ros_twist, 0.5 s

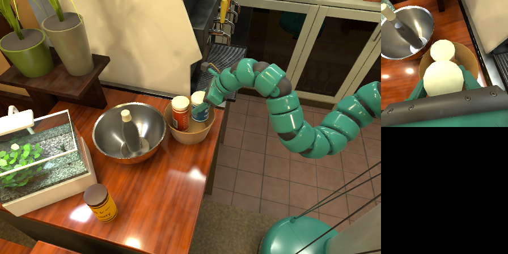R 718 -146 167, 62 1 -79, 1 -100 0, 67. Camera 575 499 824, 16 -62 -77, -97 -26 0

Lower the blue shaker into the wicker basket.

twist: {linear: {x: 0.017, y: -0.008, z: -0.147}, angular: {x: 0.00, y: 0.00, z: 0.00}}
gripper: {position: 0.056}
